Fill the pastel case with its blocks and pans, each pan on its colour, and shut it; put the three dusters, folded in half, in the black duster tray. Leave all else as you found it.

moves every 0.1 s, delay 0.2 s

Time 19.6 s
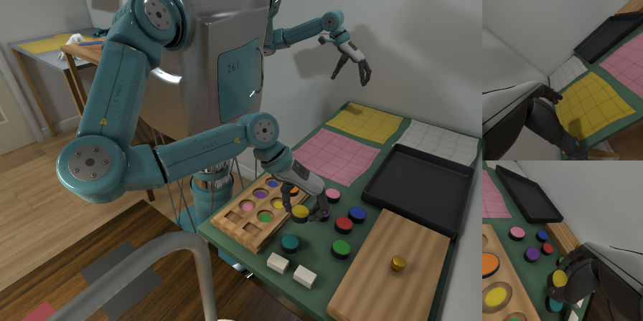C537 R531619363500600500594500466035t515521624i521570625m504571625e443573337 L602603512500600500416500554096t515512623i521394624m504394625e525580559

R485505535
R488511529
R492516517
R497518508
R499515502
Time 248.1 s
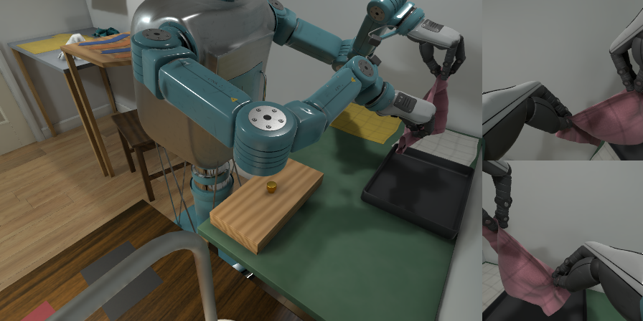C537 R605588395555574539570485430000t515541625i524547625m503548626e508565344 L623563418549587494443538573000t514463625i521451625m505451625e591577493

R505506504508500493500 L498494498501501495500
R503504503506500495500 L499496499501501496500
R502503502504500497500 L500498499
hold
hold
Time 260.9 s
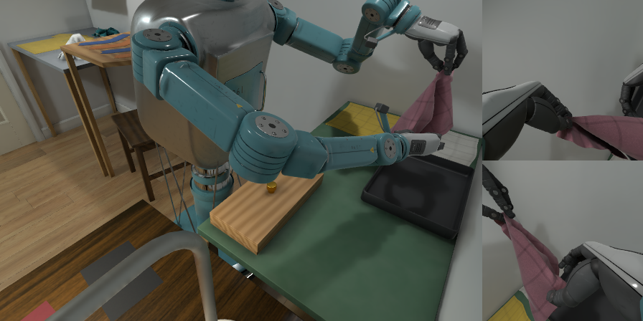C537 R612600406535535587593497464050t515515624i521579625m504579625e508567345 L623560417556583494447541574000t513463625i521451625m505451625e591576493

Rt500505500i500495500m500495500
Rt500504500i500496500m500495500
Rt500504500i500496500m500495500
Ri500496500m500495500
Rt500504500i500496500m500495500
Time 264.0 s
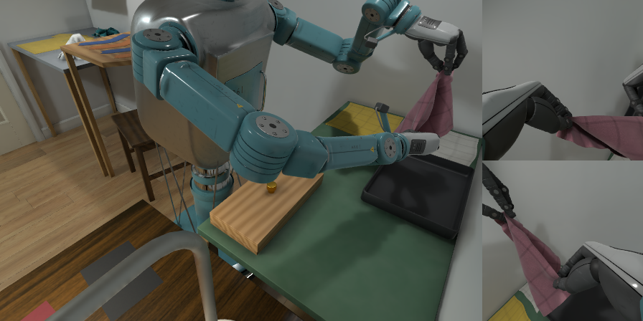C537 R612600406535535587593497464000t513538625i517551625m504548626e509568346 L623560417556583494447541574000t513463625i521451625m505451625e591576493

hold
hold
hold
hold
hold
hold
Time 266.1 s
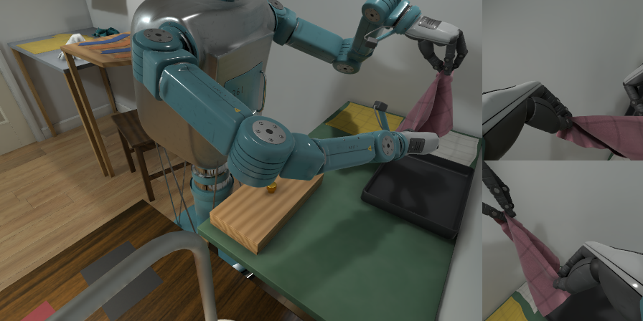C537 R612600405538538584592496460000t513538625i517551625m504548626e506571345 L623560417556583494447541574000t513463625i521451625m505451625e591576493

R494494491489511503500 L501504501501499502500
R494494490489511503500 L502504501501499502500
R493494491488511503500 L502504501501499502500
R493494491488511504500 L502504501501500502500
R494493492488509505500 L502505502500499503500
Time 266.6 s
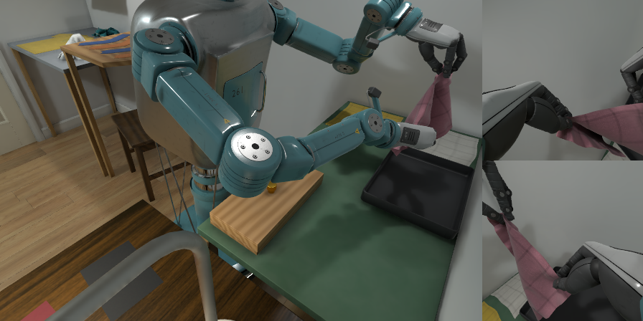C537 R609597400550555567583492445000t513537625i517550625m504548626e503574343 L624562418553585497444538574000t513463625i521451625m505451625e591576493

R494492492489507507500 L503507503499499505500
R494491492489506509500 L503508502499499506500
R494491492488505510500e511473500 L504508502499499507500
R495491493488504511500 L504509502498498508500
R496490493487503511500 L504509503498499508500
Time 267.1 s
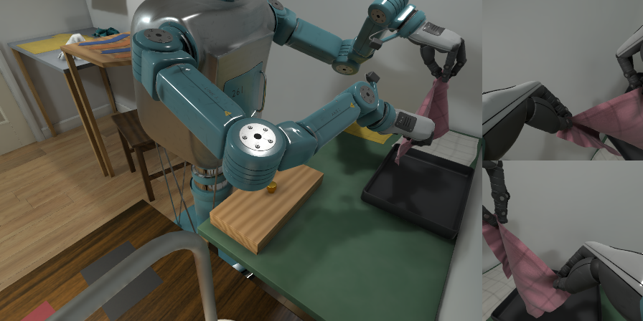C537 R605594395550573546576489435000t513537625i517550625m504548626e506565342 L625566418546589497441533573000t514463625i521451625m505451625e591577493

R496489494487502510500 L504509503498499507500
R496488495487501510500 L504510503498499507500
R497487497486501510500 L504511502498499508500
R499487497486501509500 L504510502498499508500
R500488498486501509500e513476515 L504510502497499508500
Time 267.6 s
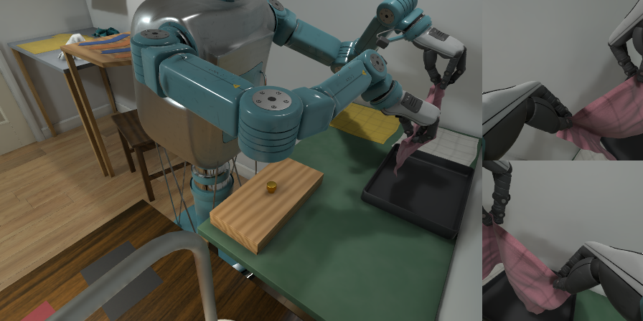C537 R602589391536590525575488435000t513537625i517550625m504548626e513552346 L627571420533594495435527571000t514463625i521451625m505451625e590579494

R500488499486501509500e513476517 L504510502497500507500
R501488500487500508500 L504511502498500507500
R502489501488500508500 L504510502498500506500
R502491501489500507500 L504509501498500505500
R502493501491500505500 L503507501499499504500
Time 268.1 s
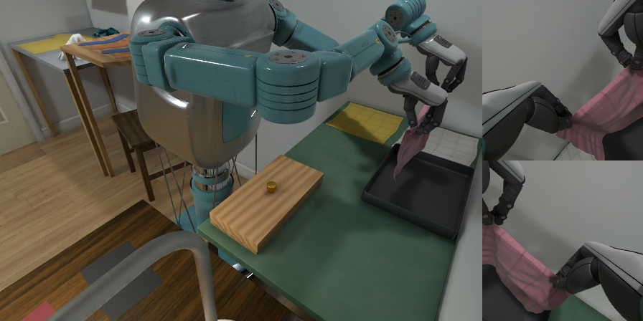C537 R602583389521598501577484438000t513537625i517550625m504548625e519541354 L628577421519598491431520569000t514463625i521451625m505451625e589582496

R501495500494501503500 L502504501499499503500
R501497500497501502500 L501502500499500502500
hold
hold
hold
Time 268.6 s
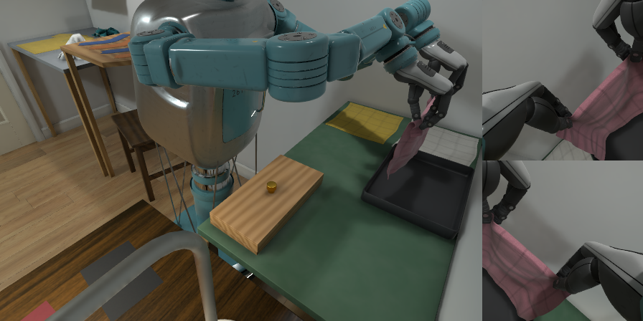C537 R602580389514598489577483439000t513537625i517550625m504548625e522538359 L629580421514598489429517568000t514463625i521451625m505451625e588583496

hold
hold
hold
hold
hold
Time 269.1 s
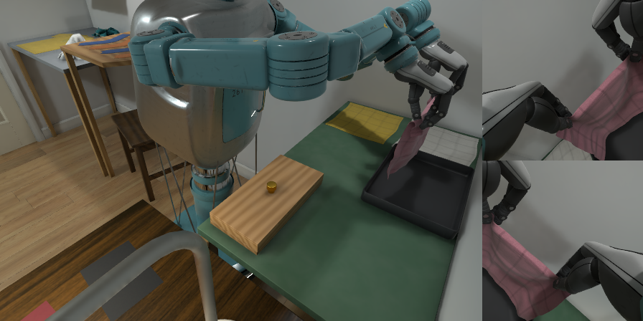C537 R602580389514598489577483439000t513537625i517550625m504548625e522538359 L629580421514598489429518568000t514463625i521451625m505451625e588583496

hold
hold
hold
hold
hold
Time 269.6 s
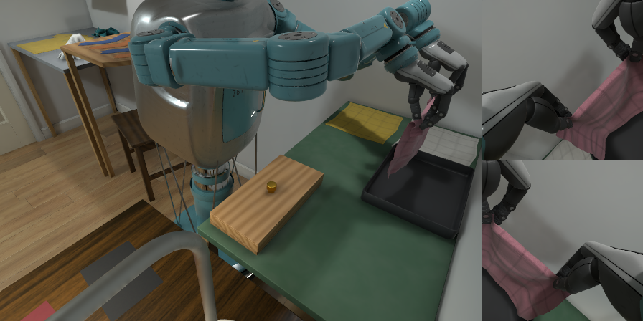C537 R602580389514598489577483439000t513537625i517550625m504548625e522538359 L629580421514598489429518568000t514463625i521451625m505451625e588583496

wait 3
R501500498499500500500 L502501499
R504501496499499499500 L504502497499500499500
R508503494498499498500 L508503493498500498500
R511505491497500497500 L511505491498500497500
R513505490497500497500 L513505490497500496500
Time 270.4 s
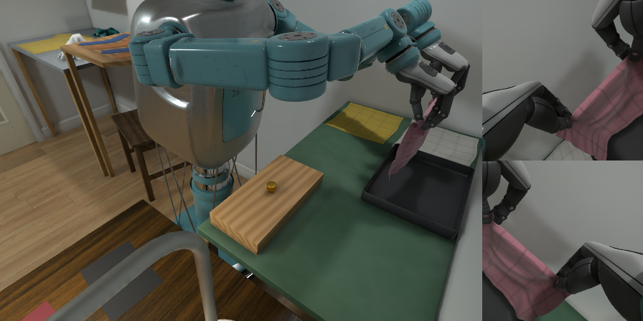C537 R604580387515598488577481440000t513537625i517550625m504548625e522539359 L631580419515598488429519568000t514463625i521451625m505451625e588583496

R513505489497500497500 L513506490497500496500
R513506489497500496500 L513506489497500496500
R513506488497500496500e501502501 L513506489497500496500
R514505488497500496500 L514506489497500496500
R514504489497500496500 L514506489497500497500
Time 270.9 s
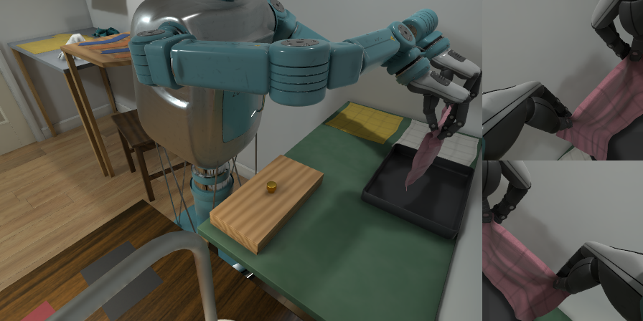C537 R611583381521596482576473441000t513537625i517550625m504548625e523541360 L638583414521596483431527567000t514463625i521451625m505451625e587584493

R513505490497500496500 L514505489497500497500
R513506489497500496500 L513505489497500496500
R513507489497499496500 L512506490497500496500
R512508489497499497500 L512508491497500496500
R510510491497500497500 L511511491497500497500
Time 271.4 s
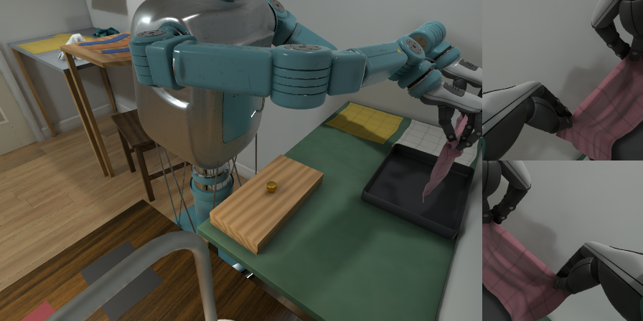C537 R619586375527593477574464443000t513537625i517550625m504548625e524544362 L646586407527594478433535566000t514463625i521451625m505451625e587585490

R509513493498500497500 L509514492497500497500
R508515494498500497500 L508515494498500497500
R505514496 L505514496498500498500
R500513500499500498500e500505501 L499513500
R494513504 L494512505499500499500
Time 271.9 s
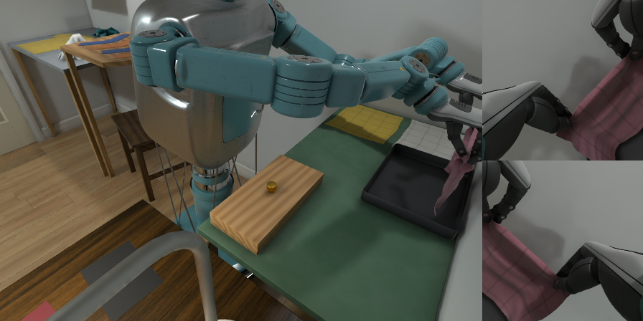C537 R623593371531591473573459445000t513537625i517550625m504548625e525549364 L651593403531591474435541564000t514463625i521451625m505451625e585588488

R490511508 L491511508
R488510509 L489511510
R487509510500500501500 L487509511501500501500
R487508511501500501500 L487508511
R487508511501500501500 L487508511501500501500
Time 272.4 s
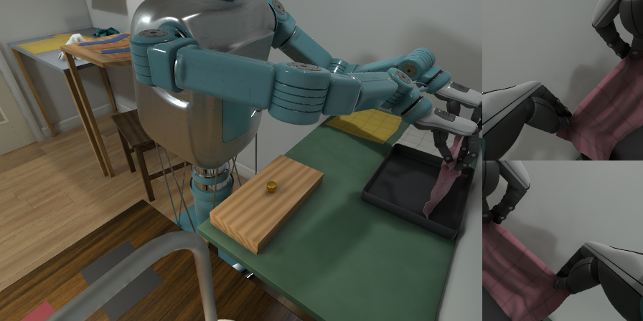C537 R618599375532591473572458445000t513537625i517550625m504548625e524551362 L646599407532591473435542564000t514463625i521451625m505451625e581593494

R488509510501500502500 L488509510501500501500
R488511509e500501499 L489511509501500501500
R489512509501500501500 L489512509501500502500
R489513508501500501500 L489513509501500502500
R489513508501500502500 L489512509501500501500
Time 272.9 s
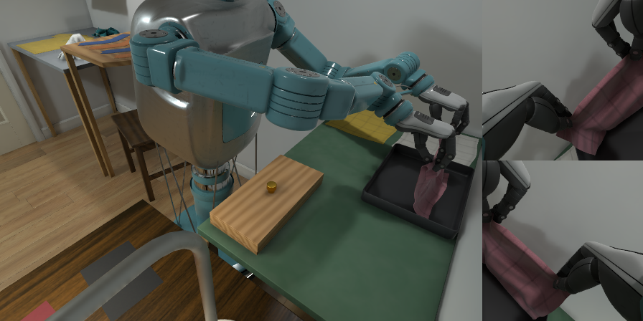C537 R612604380531592475573460445000t513537625i517550625m504548625e523553361 L639604413530592475434539564000t514463625i521451625m505451625e578598500

R489513509501500502500 L489513509501500501500
R490513509 L490513509501500501500
R490513508501500501500 L490513508501500501500
R489513509 L490513508501500501500
R489513509501500501500 L490512509501500501500
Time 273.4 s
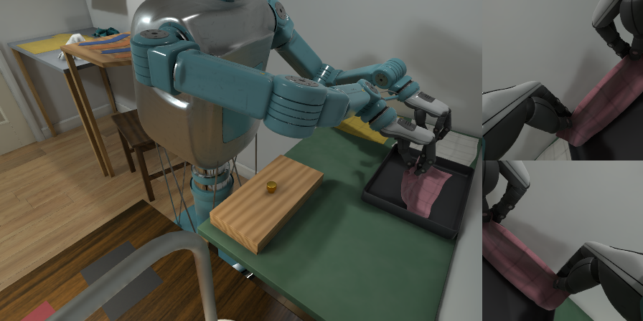C537 R606611385529593476574463444000t513537625i517550625m504548625e523557361 L633611418528593476434537565000t514463625i521451625m505451625e574601506

R490512508501501502500 L489512509501500501500
R490512508e501504503 L489513508501500501500
R490512508501500501500e500503502 L491512507501500501500
R493509506 L494509506501500501500
R495505503 L495505504
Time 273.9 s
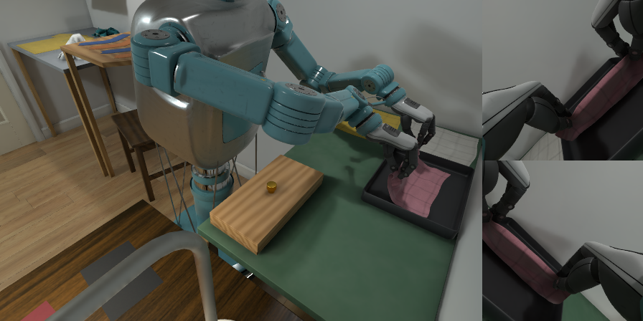C537 R601618390527594478574465443000t513537625i517550625m504548625e523560361 L628618422527594478433535566000t514463625i521451625m505451625e570604512

R498503502
L499501501
R500500500
hold
hold
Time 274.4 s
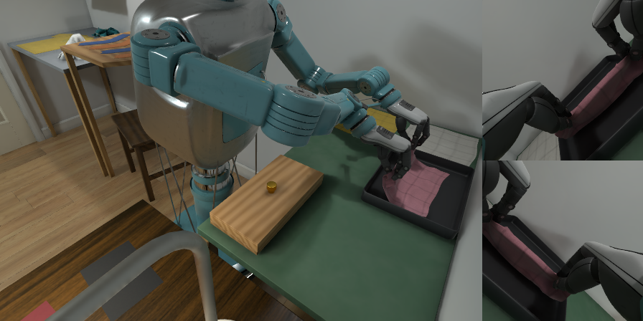C537 R599619391526594478574466443000t513537625i517550625m504548625e522561362 L627619423527594478433534566000t514463625i521451625m505451625e569605513

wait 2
R502501498499500499500 L502501498499500499500
R504502497497500497500 L504502496497500497500
R506504496495500495500 L506504495495500495500
R508504494494500493500 L508504494494500493500
R509504493494500492500 L509505493494500492500
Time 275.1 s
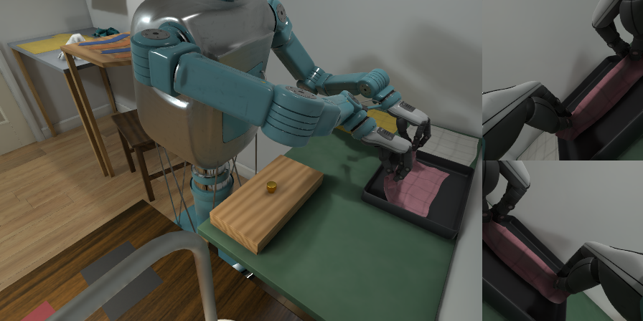C537 R601620389530592474573460444000t513537625i517550625m504548625e523562363 L628620422530592474434539564000t514463625i521451625m505451625e567606513

R509505493494500492500 L509505493494499492500
R508507494495500493500 L509506493494499493500
R508507494495500494500 L508507493494500494500
R508508493496500494500e499514505 L508508493495500495500
R508509493496500495500e497516505 L508509494496500495500
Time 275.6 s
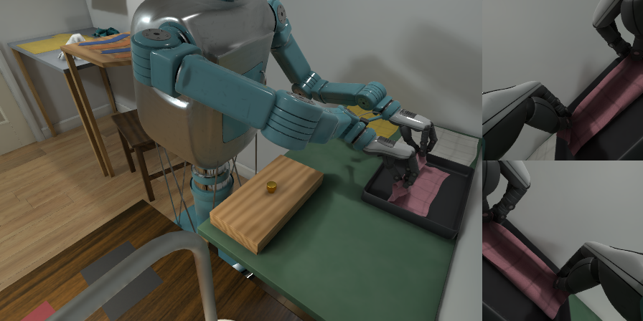C537 R606622385541584465567446449000t513537625i517550625m504548625e523566366 L633622418542584465440554559000t514463625i521451625m505451625e563609510

R508509493496500495500e497515506 L508509494497500495500
R507508494496500495500e498514507 L508508494497500495500
R505507495497500496500e497513505 L506508495497500496500
R504504496498500497500e498510503 L504506496
R502502498e499505502 L502503498499500499500
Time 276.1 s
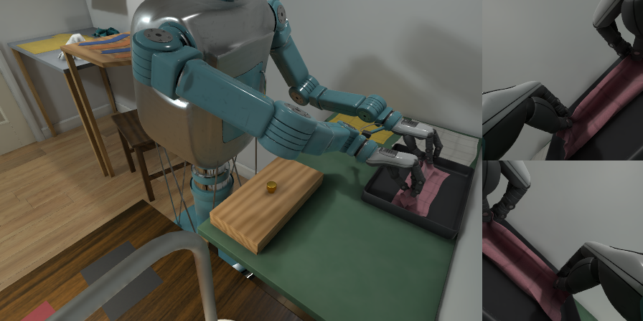C537 R610627382548578459562437453000t513537625i517550625m504547625e522574369 L638627414548578460445563555000t514463625i521451625m505451625e560612506

Re500502501
hold
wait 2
R499498501 L498498502
R497496503e498504498 L496495503499500499500
R495494505499500499500e496506497 L495493505
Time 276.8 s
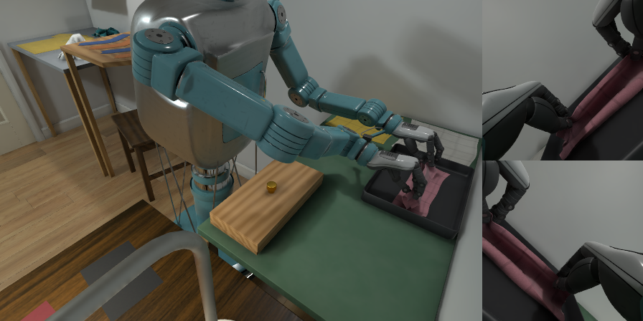C537 R611627381549577459561436454000t513537625i517550625m504547625e521575369 L638627414549577459446564555000t514463625i521451625m505451625e559612506

R493493505e497505497 L493492506499500498500
R493492506499500499500 L492491506499500498500
R492492506499500499500 L492491506499500499500
R492493507499500499500 L492492507499500499500
R492494508499500499500 L491495508
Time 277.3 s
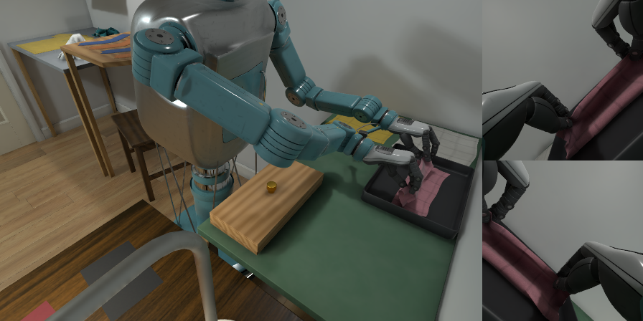C537 R608624384550575458560434454000t513537625i517550625m504547625e520577367 L635623416551575458447566553000t514463625i521451625m505451625e557613509

R491495508 L491496508
R490497508 L490497508
R490499508 L490498508
R490499508 L490499508e493501511
R490501508 L490501508e493501510
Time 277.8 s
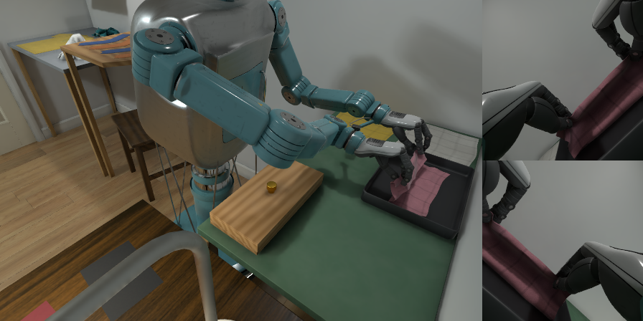C537 R603621388551574457559433455000t513537625i517550625m504547625e519577367 L630621421551574457448567553000t514463625i521451625m505451625e553614514

R491503508 L491503508e491501509
R493504506 L493504506e492501507
R495504504 L495504504e494501504
R497503502 Le497501502
hold
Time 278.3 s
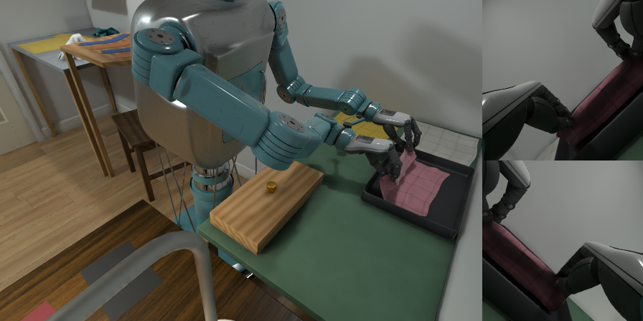C537 R598622392551574457559433455000t513537625i517550625m504547625e519579367 L625622425551574457448567553000t514463625i521451625m505451625e549615519

hold
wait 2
R501500499
R502500498 L502500498
R504501496 L505501496
R507501494 L507502494
